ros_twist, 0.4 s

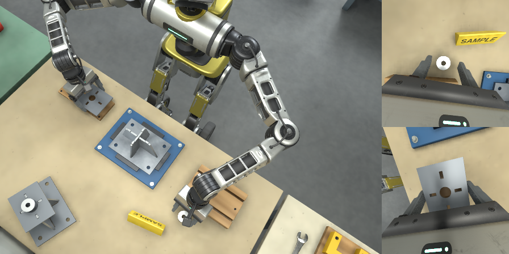R 392 -194 908, 0 30 -95, 100 -2 0, 96. L 571 333 926, 38 -6 -92, -14 -99 0, 64. Base. Camera 692 328 1981, -36 -13 -93, -53 84 9

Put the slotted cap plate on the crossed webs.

right_twist: {linear: {x: -0.001, y: 0.000, z: 0.038}, angular: {x: 0.00, y: 0.00, z: 0.00}}
right_gripper: {position: 0.086}
left_twist: {linear: {x: 0.000, y: 0.000, z: 0.000}, angular: {x: 0.00, y: 0.00, z: 0.00}}
left_gripper: {position: 0.064}
cmd_vel: {linear: {x: 0.000, y: 0.000}, angular: {z: 0.000}}
